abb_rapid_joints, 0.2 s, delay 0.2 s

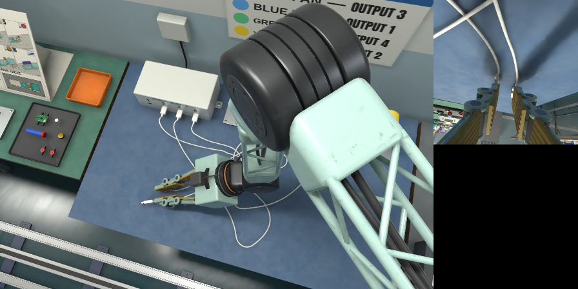R joints 46 74 107 -58 -54 -1, 762 -422 39, 78 18 -60, -23 97 0, 24. Torso joints 353. Base. Camera 480 -255 1060, 15 -31 -94, -97 -21 -9
MoveAbsJ [45.9,74.3,106.9,-58.1,-53.8,-1.4], vmax, fine, tool0;
g_MoveTo 23.8;
Set_torso [352.6];
Set_base [0.0,0.0,0.0];

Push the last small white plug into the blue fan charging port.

MoveAbsJ [46.2,74.3,106.0,-59.2,-53.0,-0.2], vmax, fine, tool0;
g_MoveTo 24.1;
Set_base [0.1,-0.1,0.0];
